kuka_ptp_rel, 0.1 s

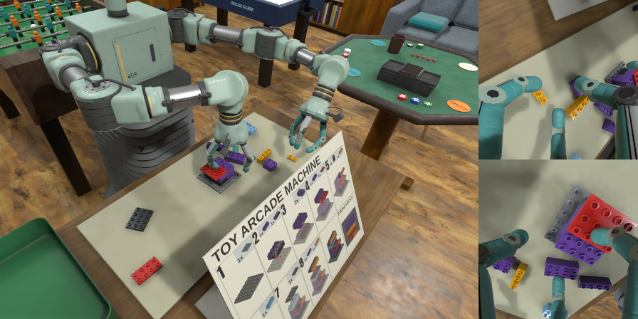R joints 97 15 -91 76 -119 109 24, 568 -43 75, 3 5 -100, -100 -3 -4, 82, tips 0 -48 146, 45 25 144, -41 24 147. L joints 90 24 -83 41 -89 95 -97, 677 147 82, 7 -60 -80, 9 -79 60, 46, tips 0 31 146, 27 -16 147, -27 -15 146. Torso joints 246. Base. Camera 957 -500 656, -45 56 -69, 75 66 5

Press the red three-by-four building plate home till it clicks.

R: PTP_REL {A1 0.86, A2 0.33, A3 0.10, A4 0.42, A5 0.39, A6 0.67, A7 -0.19}
R: GRIP(78.0)
L: PTP_REL {A1 0.01, A2 0.14, A3 0.04, A4 0.34, A5 -0.01, A6 -0.11, A7 0.22}
L: GRIP(46.2)
